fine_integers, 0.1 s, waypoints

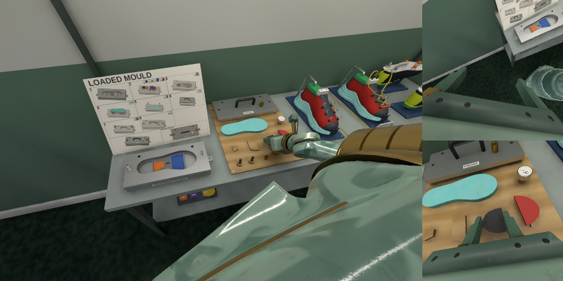R 314 -522 23, 64 -29 -71, -40 -92 1, 45. L 365 324 399, 53 -20 -83, -77 -53 -36, 110. Base. Head -37 52. Camera 109 -45 590, 49 -37 -79, -60 -80 0
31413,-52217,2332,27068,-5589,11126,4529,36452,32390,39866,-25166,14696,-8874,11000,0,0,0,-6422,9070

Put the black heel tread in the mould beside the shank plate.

31436,-52243,2361,27115,-5559,11166,3539,36437,32415,39859,-25153,14690,-8895,11000,-35,22,-4,-6300,8998
